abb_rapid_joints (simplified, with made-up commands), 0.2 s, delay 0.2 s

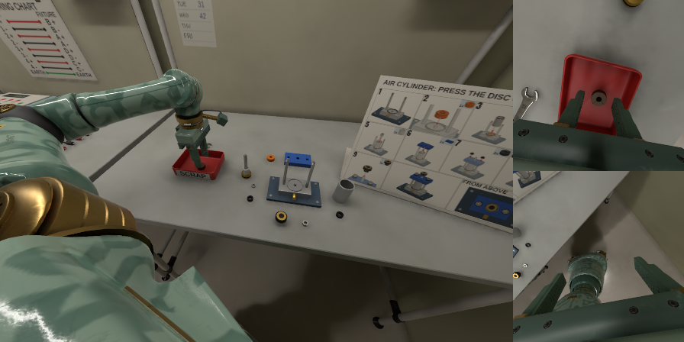R joints 146 45 -102 100 -104 129 -171, 463 -227 264, 0 0 -100, 0 -100 0, 110. L joints 121 95 -103 118 129 -116 4, 381 471 45, 0 1 -100, -85 -53 0, 44. Torso joints 219. Base. Head 42 44. Camera 181 55 396, 54 48 -69, 67 -75 0
T_ROB_R: MoveAbsJ [145.6,45.0,-101.9,100.1,-104.1,129.2,-170.8], v10, fine, tool0;
T_ROB_R: g_MoveTo 110.0;
T_ROB_L: MoveAbsJ [120.5,95.3,-102.5,118.2,129.3,-116.4,3.8], v10, fine, tool0;
T_ROB_L: g_MoveTo 44.4;
Set_torso [218.8];
Set_base [0.0,0.0,0.0];
Set_head [41.7,43.8];

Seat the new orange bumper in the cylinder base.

T_ROB_L: MoveAbsJ [117.9,79.5,-100.3,110.8,131.1,-113.9,10.5], v400, fine, tool0;
Set_base [-0.2,0.0,0.0];
